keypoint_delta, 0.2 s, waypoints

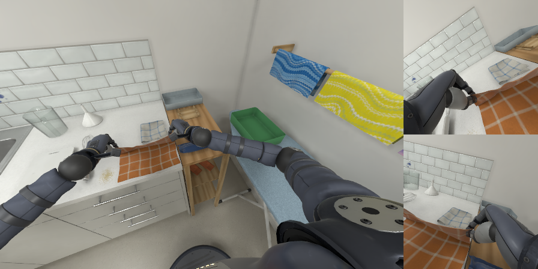R -151 485 473, -56 81 19, -30 -41 86, 0, tips 11 41 125, 17 50 125, 6 45 63, -10 43 56, -22 41 51. L -378 485 392, -1 90 43, 31 41 -86, 0, tips 15 -38 125, 17 -52 126, 6 -45 63, -10 -43 56, -22 -41 51. Base. Head -20 46. Camera 1494, 0 72 70, 100 0 0

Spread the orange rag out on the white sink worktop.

R506511484497496505497495505t506525489i505477489m500500500r500500500l500500500 L506510484497498505498497505t503473488i505524489m500500501r500500500l501501501
